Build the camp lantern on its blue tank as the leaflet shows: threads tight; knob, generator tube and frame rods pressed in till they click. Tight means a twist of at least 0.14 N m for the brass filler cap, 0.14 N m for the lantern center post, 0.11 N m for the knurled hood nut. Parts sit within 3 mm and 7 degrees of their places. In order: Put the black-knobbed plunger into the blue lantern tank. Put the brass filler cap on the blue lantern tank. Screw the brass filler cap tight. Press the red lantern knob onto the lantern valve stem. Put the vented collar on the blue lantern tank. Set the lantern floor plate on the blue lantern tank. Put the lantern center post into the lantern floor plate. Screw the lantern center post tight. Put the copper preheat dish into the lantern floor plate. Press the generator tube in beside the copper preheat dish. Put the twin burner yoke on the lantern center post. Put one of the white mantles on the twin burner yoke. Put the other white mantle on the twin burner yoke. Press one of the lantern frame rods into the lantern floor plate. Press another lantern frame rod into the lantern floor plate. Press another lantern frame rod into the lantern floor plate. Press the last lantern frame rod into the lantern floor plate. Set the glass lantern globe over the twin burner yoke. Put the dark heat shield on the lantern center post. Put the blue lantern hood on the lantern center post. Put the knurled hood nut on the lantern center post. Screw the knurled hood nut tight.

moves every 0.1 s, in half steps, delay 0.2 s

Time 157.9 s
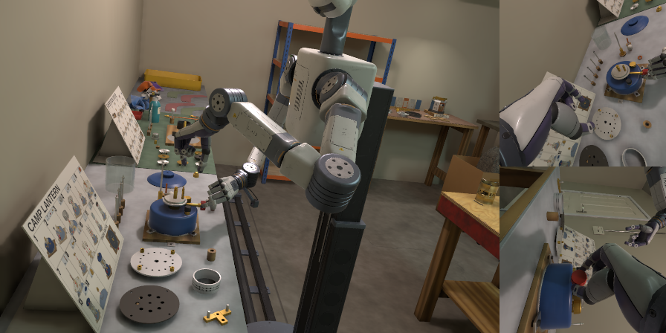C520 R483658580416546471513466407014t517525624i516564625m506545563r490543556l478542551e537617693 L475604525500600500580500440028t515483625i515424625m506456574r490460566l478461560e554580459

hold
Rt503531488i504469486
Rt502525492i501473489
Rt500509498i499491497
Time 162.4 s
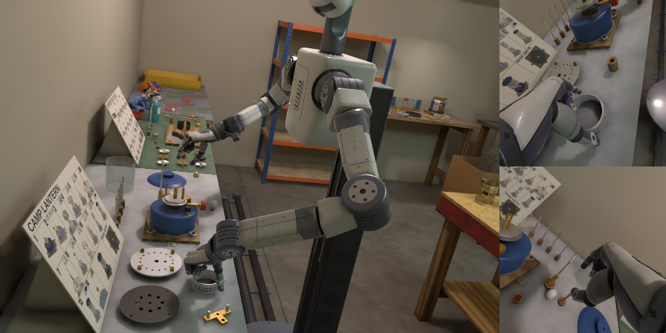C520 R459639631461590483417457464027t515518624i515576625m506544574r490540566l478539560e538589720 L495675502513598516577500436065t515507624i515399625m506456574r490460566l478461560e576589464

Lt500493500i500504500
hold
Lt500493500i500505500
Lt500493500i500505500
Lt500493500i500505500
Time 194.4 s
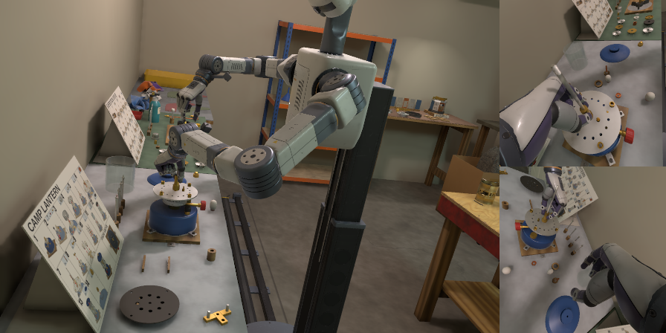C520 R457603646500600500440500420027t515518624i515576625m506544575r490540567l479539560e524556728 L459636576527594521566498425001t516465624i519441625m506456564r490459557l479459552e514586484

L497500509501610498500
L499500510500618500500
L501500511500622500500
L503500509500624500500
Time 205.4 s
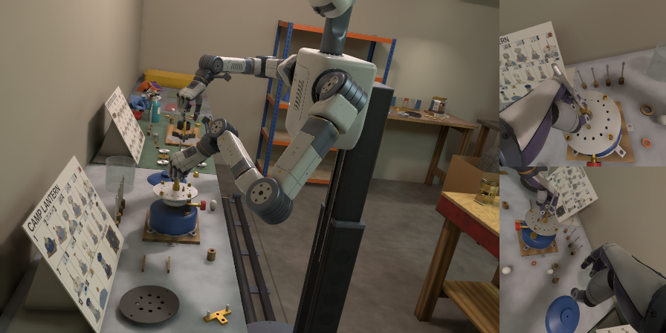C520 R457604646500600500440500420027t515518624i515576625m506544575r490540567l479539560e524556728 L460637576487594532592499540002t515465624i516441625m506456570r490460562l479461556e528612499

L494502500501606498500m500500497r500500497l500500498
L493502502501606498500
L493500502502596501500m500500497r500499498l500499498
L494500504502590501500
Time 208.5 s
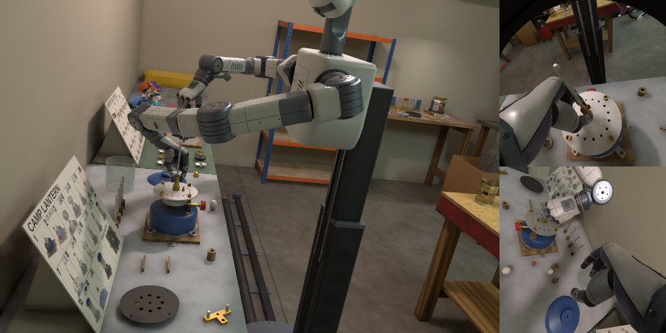C520 R457604646500600500440500420027t515518624i515576625m506544575r490540567l479539560e524556728 L460637577516594469412499452005t517468625i516441625m506454562r490457556l478458550e488575533

L495500496500422500500t500505499i500493500m500501503r500502502l501501502e516514421
L496502494500398500500t499504499i499495500m500500504r500502504l500501503
L495500490500384500500t499502499m500502505r500503504l501502505
L497500489502380501500t499500500m500501507r500501506l500501504e563526363
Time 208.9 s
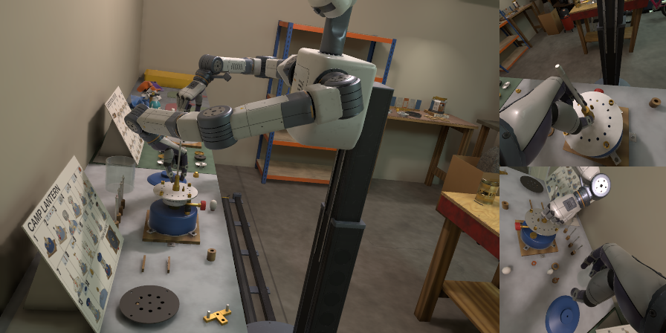C520 R457604647500600500440500420027t515518624i515576625m506544575r490540567l479539560e524556728 L459637578527594477439498421012t517472625i516435625m506456564r490458557l478459552e491578518

L499500489501382503500i499500500m500500504l500500503e572516368
L503500492500388500500m500499504l500500502e572508385
L504500495502392501500m500500502r500500502e568500403
L504500495502404501500m500500502r500500502l501500501
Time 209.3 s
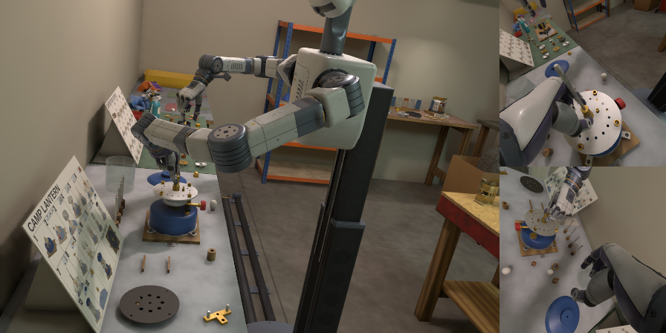C520 R457603646500600500440500420027t515518624i515576625m506544575r490540567l479539560e524556728 L459637576535594504518498402013t516473624i515433625m506457571r490460564l478460557e504582493

L506500496502414501500m500500502l501500501e556518451
L507502498502418501500e566562480
L504500499500414500500l500501501e571590503
L505500497500410500500
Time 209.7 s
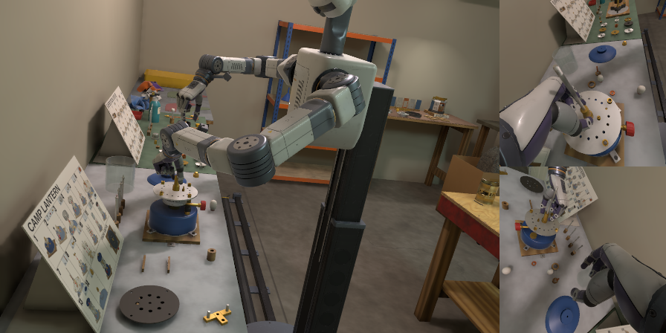C520 R457604646500600500440500420027t515518624i515576625m506544575r490540567l479539560e524556728 L459637576525594525575498434013t516473624i515433625m506457573r490460566l479460558e517587482

L505500497499398502500
L504500499497388501500
L504500501499396502500
L503500503499414502500
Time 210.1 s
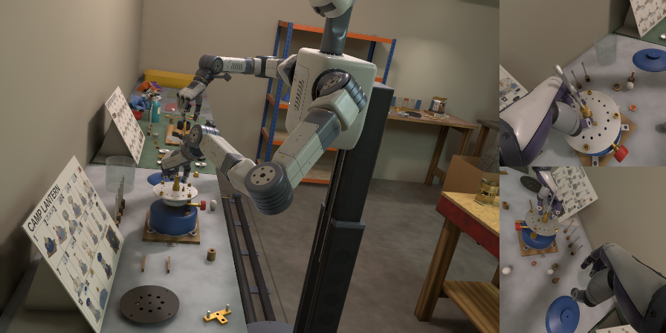C520 R457603646500600500440500420027t515518624i515576625m506544575r490540567l479539560e524556728 L460637576503594535600498495013t516473624i515433625m506457574r490460566l478461559e527604489

L504502501498448499500
L502502501498478499500
hold
hold
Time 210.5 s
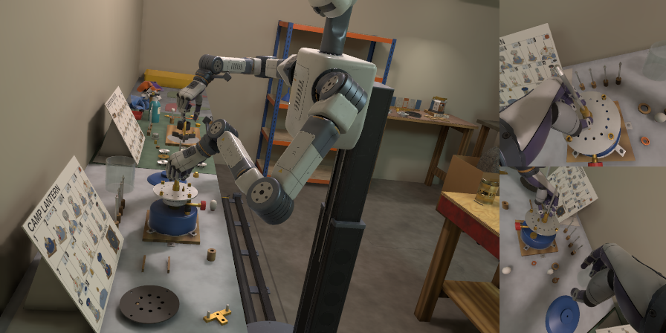C520 R457604646500600500440500420027t515518624i515576625m506544575r490540567l479539560e524556728 L460636576485593532589499545013t516473624i515433625m506457574r490460566l478461559e528612500

hold
hold
hold
L500502500
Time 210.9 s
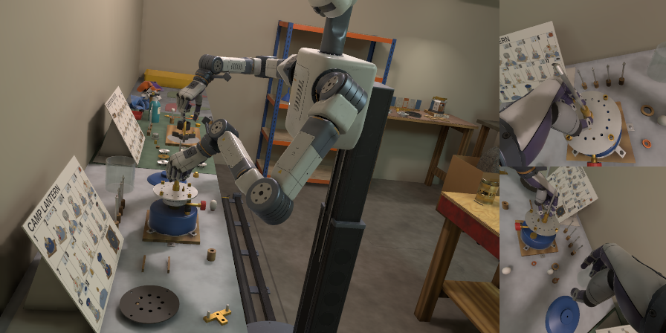C520 R457603646500600500440500420027t515518624i515576625m506544575r490540567l479539560e524556728 L460637576485594532589499545013t516473624i515433625m506457574r490460566l478461559e528612501

hold
hold
hold
hold
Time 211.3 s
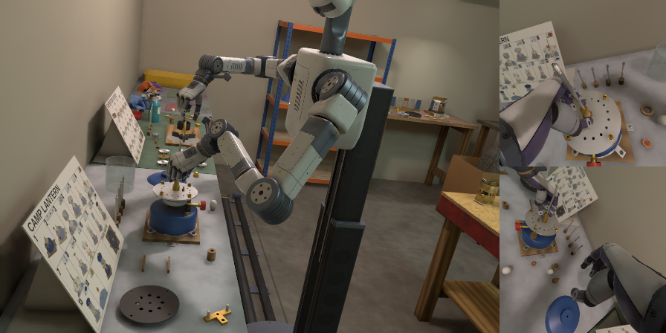C520 R457604646500600500440500420027t515518624i515576625m506544575r490540567l479539560e524556728 L460637576485594532589499545013t516473624i515433625m506457574r490460566l478461559e528613501

Lt499495500i500505500
hold
Li500505500
Lt500496500i501505500
Lt500496500i500505500
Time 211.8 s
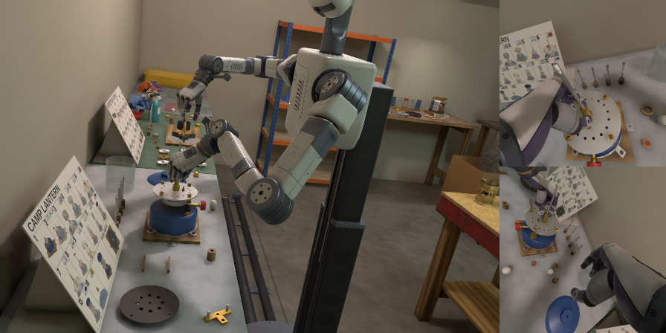C520 R457604646500600500440500420027t515518624i515576625m506544575r490540567l479539560e524556728 L460637576485594532589499545006t515469624i515438625m506457574r490460566l478461559e528613501

Lt500496500i500501500
Lt501495498i501506498
Lt501487496i502514495m500500497r500500497l501499498
Lt502480492i504521491
Lt502480492i504521491m500500497r500500497l501499497
L499500502500510500500t503479492i504521491m500500497r500500497
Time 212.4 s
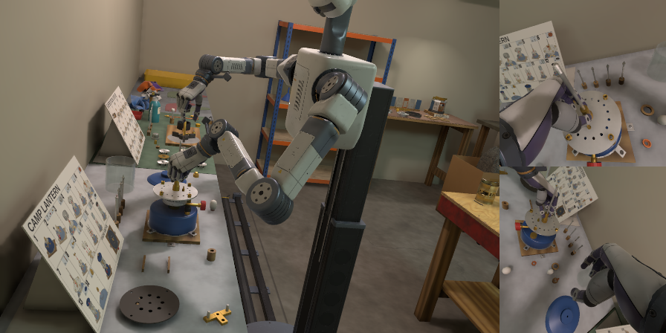C520 R457604646500600500440500420027t515518624i515576625m506544575r490540567l479539560e524556728 L460637576485594532589499545003t515466624i516440625m506457573r490460564l479461558e528613501

L497500501500536500500i503521492m500500497r500500497l500500498e494472460
L496500501500566500500m500500497r500500497l500500498
L493500502501594498500m500500497r500500497l500500498
L492500504501606498500
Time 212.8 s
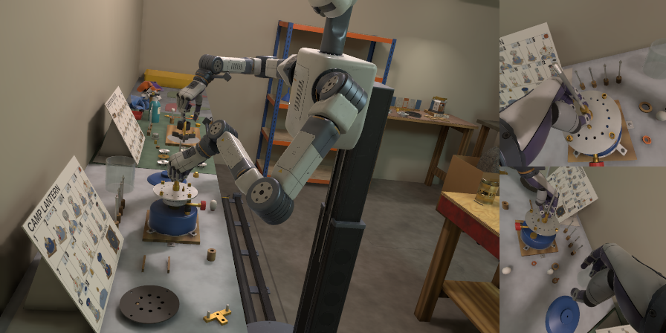C520 R457603646500600500440500420027t515518624i515576625m506544575r490540567l479539560e524556728 L460637576491594533595499530001t514465624i519441626m506457569r490460561l479460555e527607493

L492500504500602500500t506481493i500521490m500500497r500499497l500499498
L494500504502592501500
L496500505503586499500
L496500505503586499500i502520492m500499498r499499499l500499498
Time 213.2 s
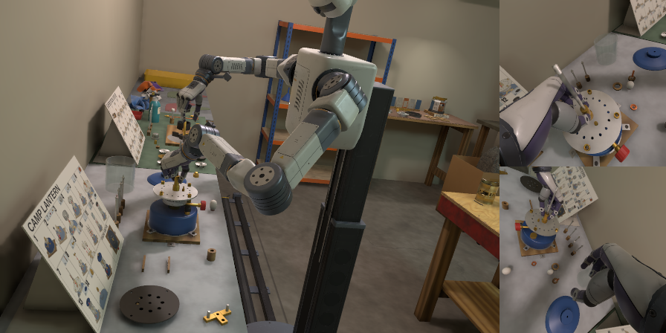C520 R457603646500600500440500420027t515518624i515576625m506544575r490540567l479539560e524556728 L459637576515594530592498460001t514465624i518441625m506456565r490459558l479459553e521592483

L497500508502586501500
L497500508500594500500
L499500508500606500500m500499499r500498499
L501500511500616500500
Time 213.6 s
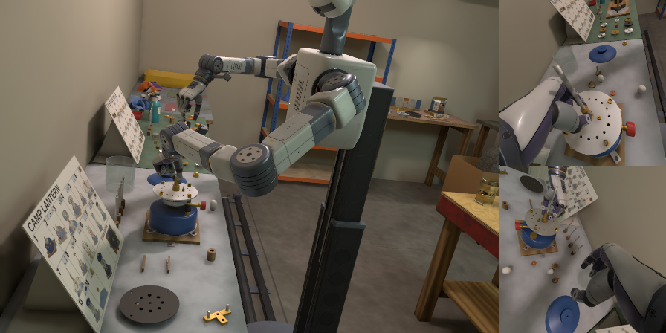C520 R457603646500600500440500420027t515518624i515576625m506544575r490540567l479539560e524556728 L459637576530594517552498415003t517466624i516442625m506456563r490458556l478458551e509587490

L503500509500620500500
L503500509500622500500
L506500508500622500500t500479492
L506498506498612499500
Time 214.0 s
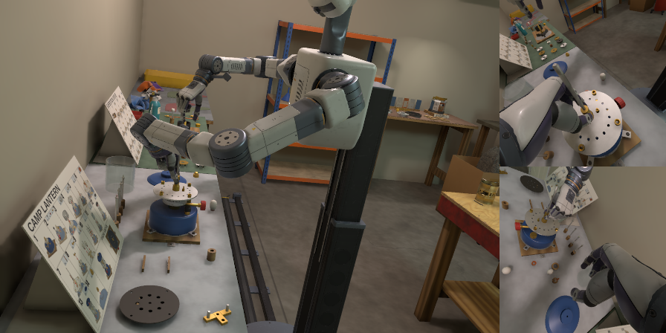C520 R457604646500600500440500420027t515518624i515576625m506544575r490540567l479539560e524556728 L459637577533594490473499404003t518466624i516442625m506455562r490457556l478458551e495583513

L505498504498592499500e473466594
L503498503497562501500
L502498501497532501500
hold
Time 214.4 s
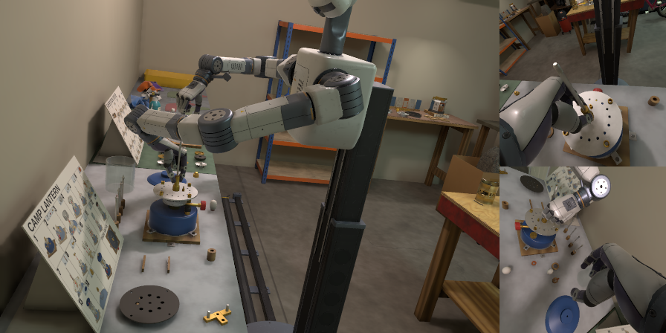C520 R457604646500600500440500420027t515518624i515576625m506544575r490540567l479539560e524556728 L459637577518594471416500446003t517467624i516442625m506455562r490457556l478458551e488577533

hold
hold
hold
hold
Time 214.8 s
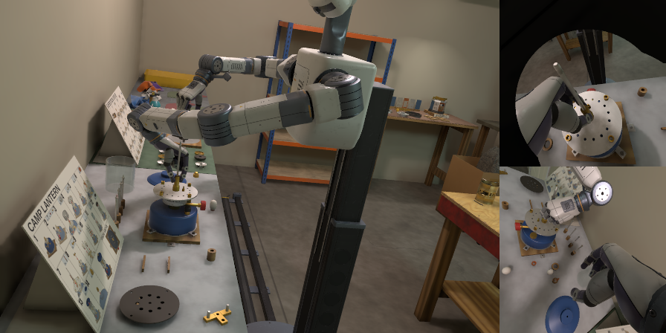C520 R457604646500600500440500420027t515518624i515576625m506544575r490540567l479539560e524556728 L460637577516594468412499453003t517466624i516442625m506455562r490457556l478458551e488577534

hold
Lt500478492
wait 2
L500498500500496500500t500489497i502510497e498490493
L498498499500490500500t501500500i500501500e496484488
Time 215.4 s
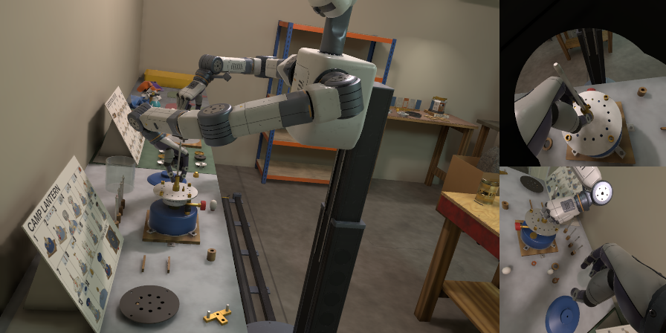C520 R457604646500600500440500420027t515518624i515576625m506544575r490540567l479539560e524556728 L460637577516594468412499453003t516466624i516442625m506455562r490457556l478458551e488577534

L498498499500468500500t501502500i500498500e500490468
L497498497500442500500t500504500i499496500
L496500494502412501500t500505499i499494499m500500502r500501502l500501501
L496502492501390503500t499505500i499494500m500503504r500504504l501502505
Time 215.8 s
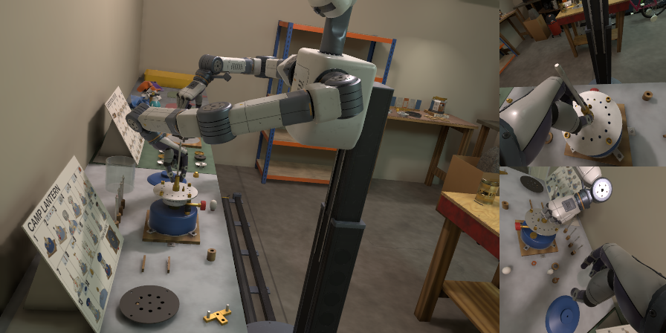C520 R457603646500600500440500420027t515518624i515576625m506544575r490540567l479539560e524556728 L459637577522593472425498434007t516469625i516439626m506455562r490457556l478458551e488575528

L497502491500380500500t499502500m500501505r500501505l500501504
L499500491502382501500m500501507r500501503l501502504e565524368
L499500491502384501500m500500506r500499504l500501504e571514376
L503498492502386501500m500499504l501501504e573504389
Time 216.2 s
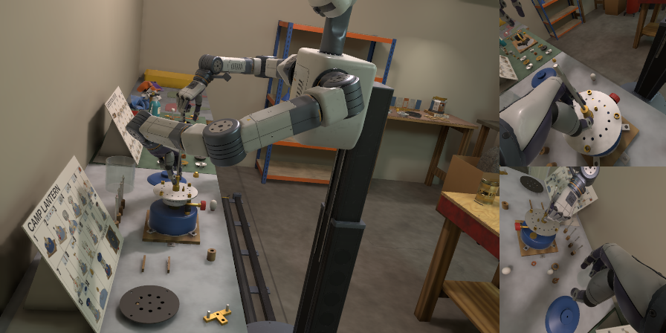C520 R457604646500600500440500420027t515518624i515576625m506544575r490540567l479539560e524556728 L459637577535594496495498400013t516473624i515433626m507456568r490459561l478460555e498581502

L504500495502398501500m500500502r500499503
L504500495502410501500m500500502r500500502
L505502497502418501500l500500501e557534462
L506500500500416500500m499500502r500501501e568574487
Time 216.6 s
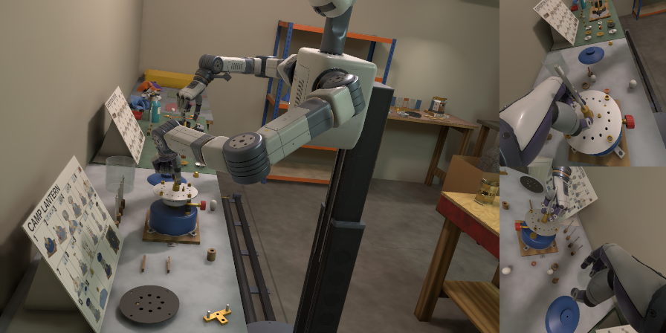C520 R457603646500600500440500420027t515518624i515576625m506544575r490540567l479539560e524556728 L459637576528594520564498423013t515473624i515433626m507457572r490458564l479461559e511581484

L507502498500410500500r500501501
L505500497499406502500
L505500497499398502500
L504500501499394502500r500500501
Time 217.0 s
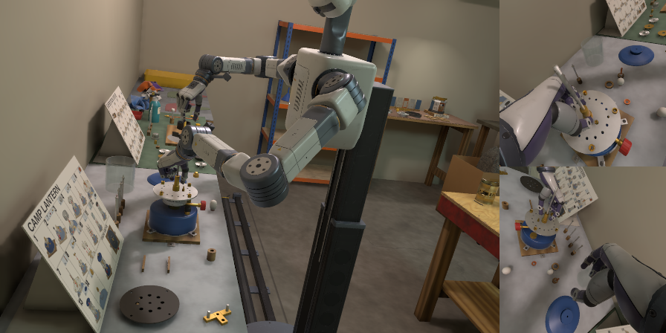C520 R457603646500600500440500420027t515518624i515576625m506544575r490540567l479539560e524556728 L460637576511594533597498474013t515473624i515433626m506457574r490460565l479461559e523595483

L504500501500402500500
L504500501500422500500
L502500501498458499500
L502502501498484499500
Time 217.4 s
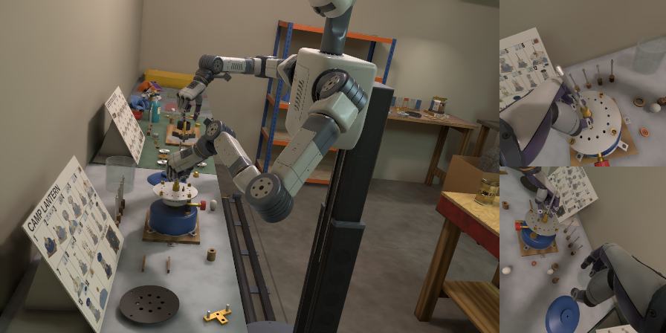C520 R457604646500600500440500420027t515518624i515576625m506544575r490540567l479539560e524556728 L460636576487593534592498539013t515473624i515433626m506457574r490460566l479461559e527610497

hold
L501502498498500499500
Lt500495500i501506500
hold
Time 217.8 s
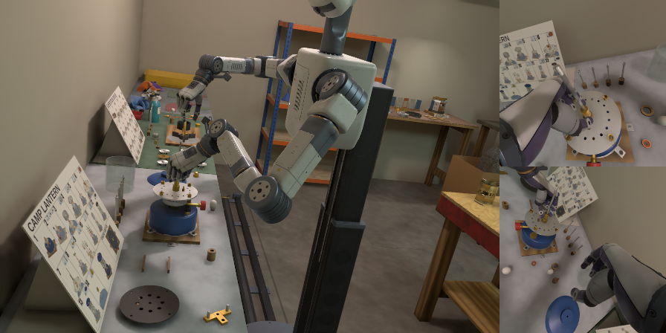C520 R457603646500600500440500420027t515518624i515576625m506544575r490540567l479539560e524556728 L460637576485594532589499546013t515473624i515433626m506457574r490460566l479461559e527611499

Lt499495500i500506500
Lt499495500i500506500
Li500506500
Lt500498499i500503499
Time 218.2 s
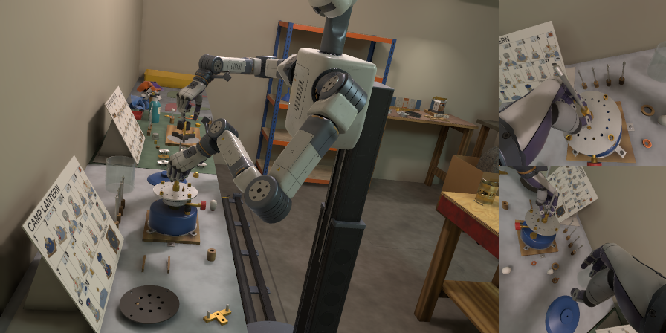C520 R457604646500600500440500420027t515518624i515576625m506544575r490540567l479539560e524556728 L460637576485594532589499546005t515468625i515439626m506457574r490460566l479461559e527611500

Lt501490497i502510496m500500498r500500498l500500499
Lt502482493i503517492m501500497r500500497l501500497
L500500500500506500500t502478492i504521491
L498500499500532500500i504520492m500500497r500500497l501499497
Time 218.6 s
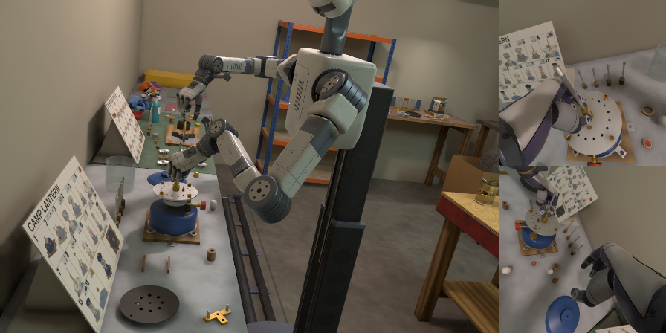C520 R457604646500600500440500420027t515518624i515576625m506544575r490540567l479539560e524556728 L460637576485594532589499546003t515467624i516441625m506456573r490460565l479461558e527611500

L496500501500562500500m500500497r500500497l501500497e498456438
L494502500500590500500m500500497
L493502502501604498500t504480493i500521491m500500497r500500497l500500498
L494502500501600498500
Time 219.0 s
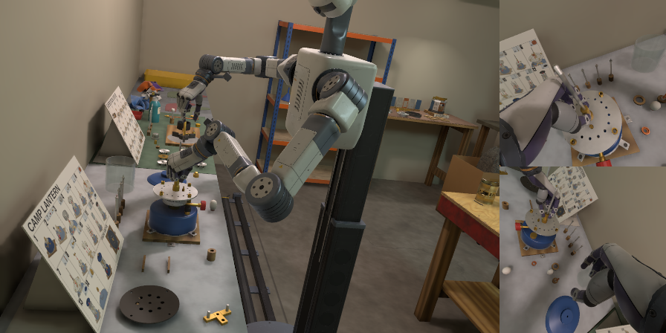C520 R457603646500600500440500420027t515518624i515576625m506544575r490540567l479539560e524556728 L460637576499594534600499507001t513465624i521442625m506456569r490460561l480461555e526603489

L493500502502592501500t506481493m500500497r500500497l500499498
L489500501502584501500t504483493i493511494m500500497r500499497
L485500499502582501500
L485498501502582501500t503483494i495509496m500499498l500499499
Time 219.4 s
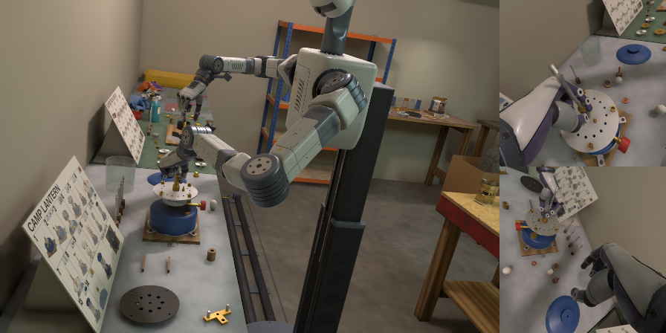C520 R457603646500600500440500420027t515518624i515576625m506544575r490540567l479539560e524556728 L461637577521594527582498443000t514462623i524452622m506456565r491460558l479460552e518589482

L480500496500586500500i500512495m500499498r499499499
L480502496500600500500
L484502499500610500500t502481493i501513494r499499499l500499499
L486500504502616501500
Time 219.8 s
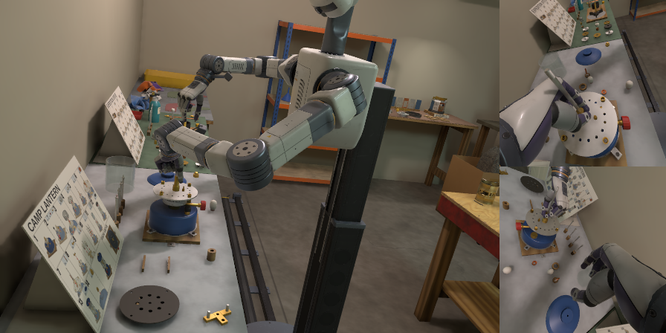C520 R458603646500600500440500420027t515518624i515576625m506544575r490540567l479539560e524556728 L461637577534594509532498405000t517462623i521451623m506455563r490458557l479459552e507586492

L487500506500620500500
L487502508500622500500
L489500509500618500500e446458636
L488500511498602499500
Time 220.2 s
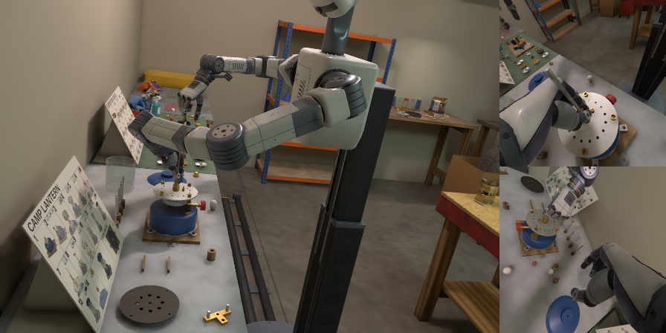C520 R458603646500600500440500420027t515518624i515576625m506544575r490540567l479539560e524556728 L461637576530594482451499413000t519460623i518450623m506455563r490458556l478458551e493582516

L490500511497578501500e478470583
L491500514499544502500e485478550
hold
hold
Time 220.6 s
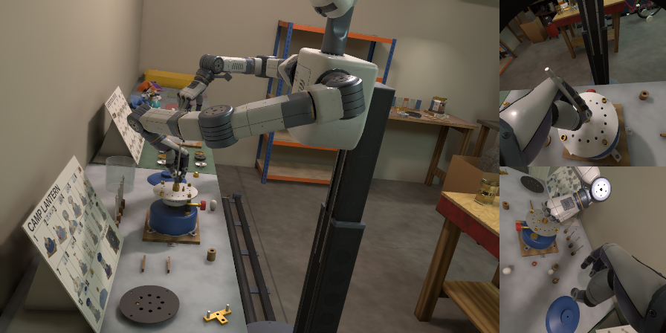C520 R458603646500600500440500420027t515518624i515576625m506544575r490540567l479539560e524556728 L461637575516594469413499451000t520460623i518449624m506455563r490458556l478458551e488576531

Lt498483493i502516493r500499500
L490500516500498500500t498487494i502513494m500500501r500499501l500500501
L490500516500490500500t497498498i500501498m500500502r500501502l501501503e497492503
L491500514500468500500t495510501i496489501m500501509r500502506l501502507e498492480
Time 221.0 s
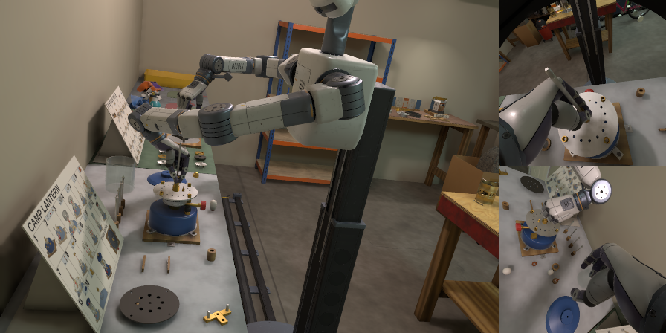C520 R457603646500600500440500420027t515518624i515576625m506544575r490540567l479539560e524556728 L460637575516594469412499452000t520459623i519449624m506455563r490457556l478458551e488575532

L492500512499442502500t495513501i495485501m500500508r500502508l501502504e503500453
L490502509499414502500t494514502i495485502m500500506r500501507e517514419
L494502500499394497500t496510501i497491501m500500502l500500502e537532390
L497502491501382498500t499503500i499498500m500500502r500500502l500500502
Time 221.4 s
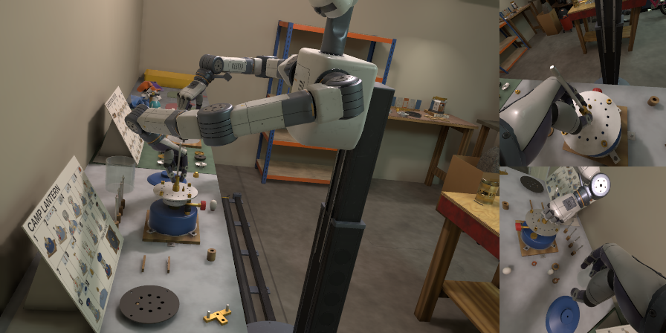C520 R457603646500600500440500420027t515518624i515576625m506544575r490540567l479539560e524556728 L459637577525594477436498423011t516471624i515435625m506456571r490460564l479460556e489575522

L502500488500382500500t500499500i500501500
L504500489500384500500t501497500m500500502l500500502e572516374
L504500493502386501500i501502500e572504387
L504500495502398501500
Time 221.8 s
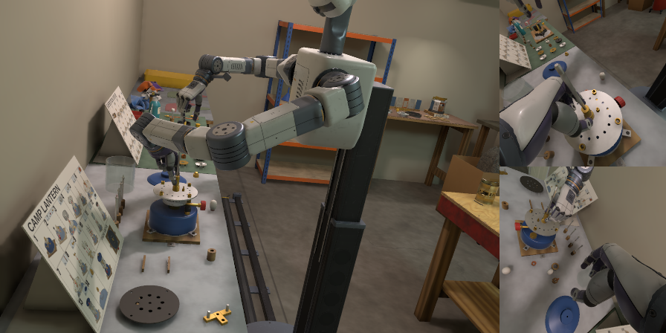C520 R457603646500600500440500420027t515518624i515576625m506544575r490540567l479539560e524556728 L459637576534594503514498401015t514474624i515432626m507456573r490460566l478460558e501581496

L505502497503408499500i500501500l501501500e556502434
L505500497503416499500e556528460
L508500496500422500500
L505500497500434500500
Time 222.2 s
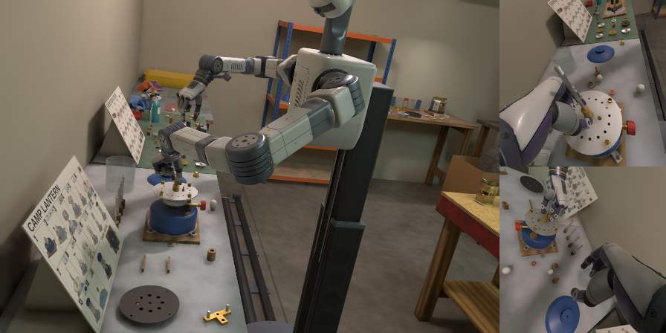C520 R457604646500600500440500420027t515518624i515576625m506544575r490540567l479539560e524556728 L459637576525594524573498432013t515473625i515433626m507456574r490460566l479461559e513583482

L500500500500460500500
L499502502500484500500
L497500501
hold
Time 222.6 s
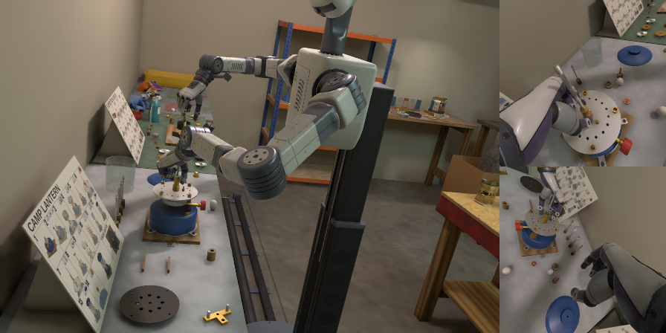C520 R457603646500600500440500420027t515518624i515576625m506544575r490540567l479539560e524556728 L459637576516594531591498458013t515473625i515433626m507456574r490460566l479461559e518587481

hold
hold
L501502498
hold
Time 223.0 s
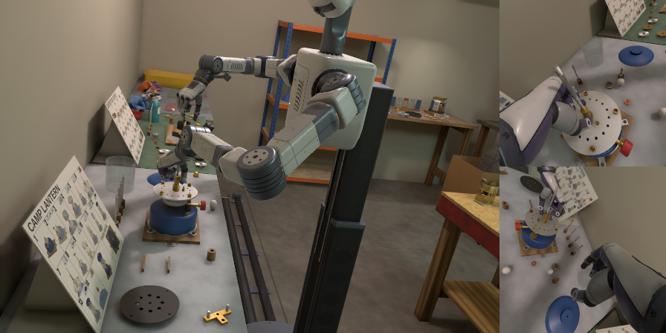C520 R457603646500600500440500420027t515518624i515576625m506544575r490540567l479539560e524556728 L459637576516594531591498458013t515473625i515433626m507456574r490460566l479461559e518587481

hold
L502500501
hold
Lt500498500i500503500
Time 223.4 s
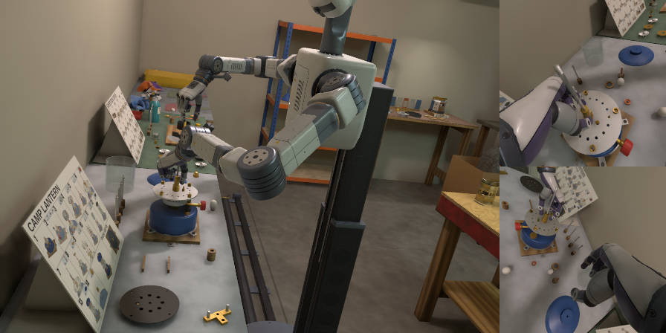C520 R457604646500600500440500420027t515518624i515576625m506544575r490540567l479539560e524556728 L459637576516594531591498458013t515473625i515433626m507456574r490460566l479461559e518587480

Lt500494500i500506500
Li500507500
Lt500495500i501507500
Lt500495500i501507500
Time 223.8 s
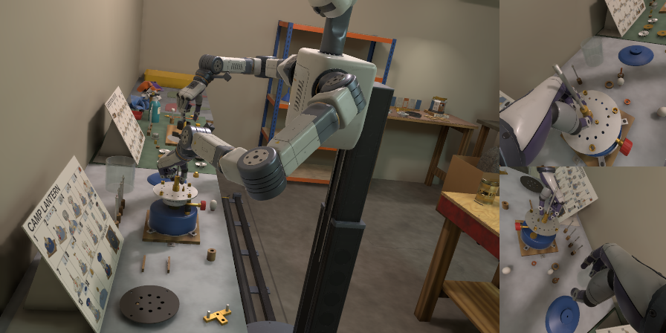C520 R457604646500600500440500420027t515518624i515576625m506544575r490540567l479539560e524556728 L459637576516594531591498458006t515468625i515438626m507456574r490460566l479461559e518587480

Lt501492498i502510497
Lt502478491i504522490m500500497r500500497l500499498
Lt504467484i506533482l500500497
Lt505465482i507535480m500500497r500500497
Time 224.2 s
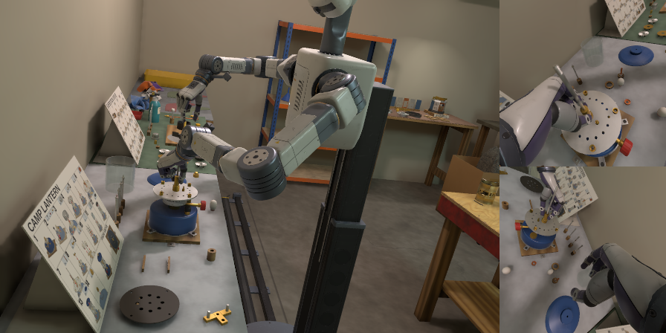C520 R457604646500600500440500420027t515518624i515576625m506544575r490540567l479539560e524556728 L459637576516594531591498458003t515466625i516441626m507456574r490460566l479461559e518587480

L498498499500512500500m500500497r500500497l501499498
L498498499500532500500m500500497r500500497l501499498
L496500501500554500500t504469485i506532483m500500497r500500497l501499498
L496500501500568500500t504466483i507535480m500500497r500500497l500500498e466480520
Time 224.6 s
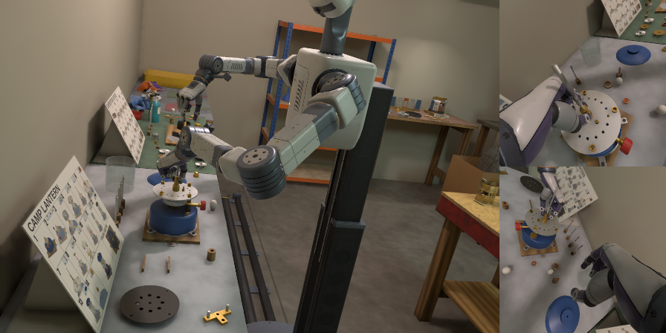C520 R457603646500600500440500420027t515518624i515576625m506544575r490540567l479539560e524556728 L460637576519594529586498449001t515465624i516441626m507456569r490460562l479460555e517585481

L495500503500576500500m500500497l500500498
L495498503500582500500m500500497r500499497l500500498
L496498505502580501500i507535481m500500497l500499498
L497498503502568501500
